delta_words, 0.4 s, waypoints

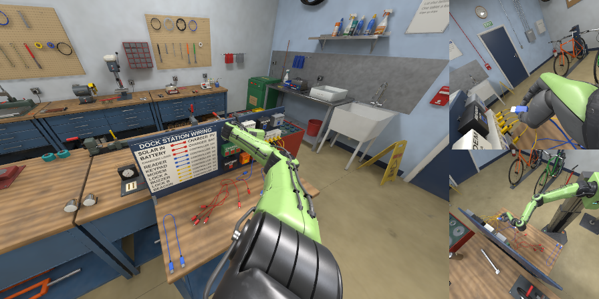R 194 409 719, 38 49 78, 91 -3 -42, 2, tips 13 35 123, 17 60 125, 7 45 63, -10 43 56. Base. Head -60 36. Camera 773, 0 58 81, 100 0 0

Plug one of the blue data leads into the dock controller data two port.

R up 32 tipaway 0 close 2t505523491i503477489m500500500r500500501 B500500500
